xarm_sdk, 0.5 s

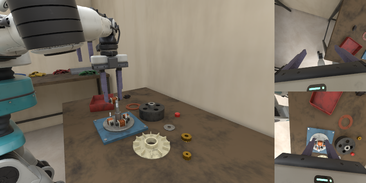R 315 -385 111, -1 0 -100, 92 -40 -1, 45. L 500 80 239, 0 0 -100, 0 -100 0, 128. Base. Camera -35 -801 292, 74 61 -29, 63 -78 -5
right.set_servo_cartesian([314.7, -384.7, 110.5, -179.6, 0.0, 66.7])
right.set_gripper_position(301)
left.set_servo_cartesian([499.9, 79.7, 239.5, 179.9, 0.0, 0.0])
left.set_gripper_position(850)
base.move(0.0, 0.0, 0.0)

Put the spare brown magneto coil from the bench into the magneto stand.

right.set_servo_cartesian([314.0, -384.6, 75.4, -179.7, -0.1, 66.7])
right.set_gripper_position(235)
left.set_servo_cartesian([499.7, 79.6, 239.5, 179.9, 0.0, 0.0])
base.move(0.0, -0.1, 0.0)
